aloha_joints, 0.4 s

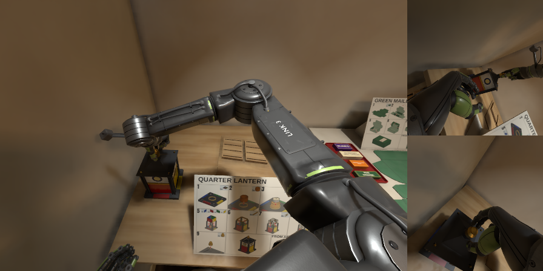R joints 96 18 -104 95 58 -87 108, 537 -56 229, 1 0 -100, 90 -44 0, 38, tips 15 20 125, 24 73 125, 6 73 125, -10 41 65, -22 39 59. L joints -49 12 -4 126 118 -21 -11, 272 100 151, 42 -90 8, -88 -39 26, 26, tips 15 -27 124, 21 -67 125, 4 -67 126, -12 -68 122, -27 -70 109. Torso joints 459. Base. Camera 96 -37 676, 67 -34 -66, -45 -89 0
[-0.851, 0.203, -0.073, 2.195, 2.055, -0.359, -0.198, 0.27, 0.015, -0.027, 0.124, 0.021, -0.067, 0.125, 0.004, -0.067, 0.126, -0.012, -0.068, 0.122, -0.027, -0.070, 0.109, 1.676, 0.310, -1.812, 1.659, 1.020, -1.524, 1.878, 0.40, 0.015, 0.020, 0.125, 0.024, 0.073, 0.125, 0.006, 0.073, 0.125, -0.010, 0.041, 0.065, -0.022, 0.039, 0.059, 0.459, 0.000, 0.000, 0.000]

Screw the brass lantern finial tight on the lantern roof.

[-0.851, 0.203, -0.074, 2.196, 2.055, -0.359, -0.198, 0.27, 0.015, -0.027, 0.124, 0.021, -0.067, 0.126, 0.004, -0.067, 0.126, -0.012, -0.067, 0.122, -0.027, -0.070, 0.109, 1.739, 0.345, -1.755, 1.697, 1.078, -1.576, 1.827, 0.64, 0.015, 0.008, 0.125, 0.024, 0.085, 0.125, 0.006, 0.085, 0.125, -0.010, 0.041, 0.065, -0.022, 0.039, 0.059, 0.459, 0.000, 0.000, 0.000]
